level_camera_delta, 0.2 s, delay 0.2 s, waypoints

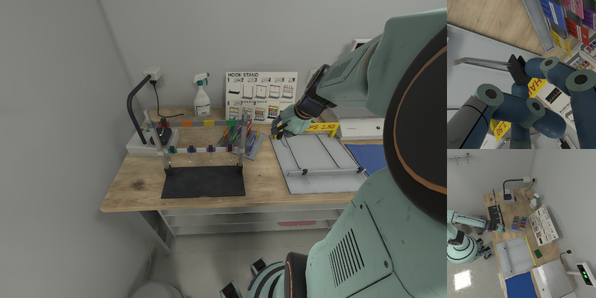R 213 387 469, -8 90 44, -5 -44 89, 24, tips 0 29 102, 13 5 147, -15 7 149. Base. Camera 626, 0 71 71, 100 0 0

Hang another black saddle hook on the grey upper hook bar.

R442422518500500501486t500500500i494499498m506499498 B500500500
